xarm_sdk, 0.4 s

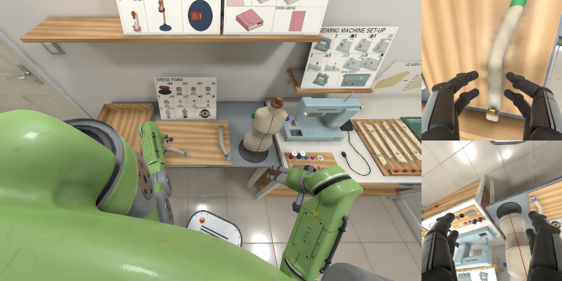R 370 -180 1101, 38 0 -93, 0 100 0, 126, tips 18 -74 147, 18 74 147, -18 74 147, -18 -74 147. L 410 494 825, 19 9 -98, -91 -35 -21, 48, tips 18 32 146, 18 -32 146, -18 -32 147, -18 32 146. Base. Camera 94 28 1664, 48 21 -85, 40 -92 0
right.set_servo_cartesian([370.5, -180.1, 1100.9, 179.9, 22.0, 180.0])
right.set_gripper_position(850)
right.move_thumb(18.4, -73.9, 146.7)
right.move_index(18.4, 73.7, 146.7)
right.move_middle(-18.4, 73.7, 146.7)
right.move_ring(-18.4, -73.7, 146.7)
left.set_servo_cartesian([409.9, 494.0, 825.2, -167.6, 0.8, -68.7])
left.set_gripper_position(321)
left.move_thumb(18.4, 32.0, 146.3)
left.move_index(18.4, -31.6, 146.5)
left.move_middle(-18.4, -31.6, 146.6)
left.move_ring(-18.4, 31.8, 146.2)
base.move(0.0, 0.0, 0.0)

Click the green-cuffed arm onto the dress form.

right.set_servo_cartesian([370.6, -179.9, 1100.9, 179.8, 22.0, 179.9])
right.move_thumb(18.4, -73.8, 146.7)
right.move_index(18.4, 73.6, 146.7)
right.move_middle(-18.4, 73.6, 146.7)
right.move_ring(-18.4, -73.6, 146.7)
left.set_servo_cartesian([410.7, 493.9, 790.4, -167.4, 1.0, -68.7])
left.set_gripper_position(320)
left.move_thumb(18.4, 32.1, 146.3)
left.move_index(18.4, -31.5, 146.5)
left.move_middle(-18.4, -31.4, 146.5)
left.move_ring(-18.4, 32.0, 146.2)
base.move(-0.1, 0.1, 0.0)
